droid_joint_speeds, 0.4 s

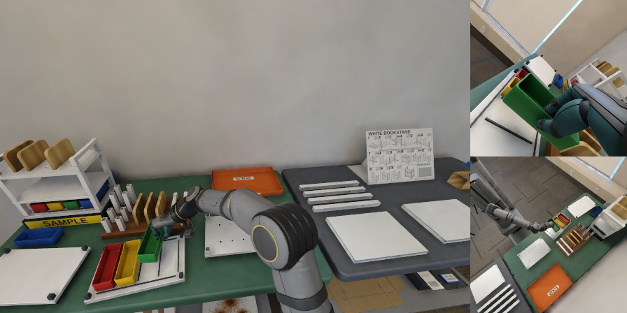R joints -10 34 21 89 48 40 -90, 466 345 874, 1 21 -98, 12 97 21, 0, tips 13 31 104, 19 42 106, 3 43 105. Torso joints 444. Base. Camera 29 148 1440, 85 -10 -52, -12 -99 0

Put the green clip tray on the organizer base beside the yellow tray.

[-0.07, 0.22, 0.01, -0.25, -0.11, 0.15, -0.07, 1.00, 0.000, 0.000, 0.000, 0.000, 0.000, 0.000, 0.000, 0.000, 0.000, 0.000, 0.000, 0.000, 0.000]
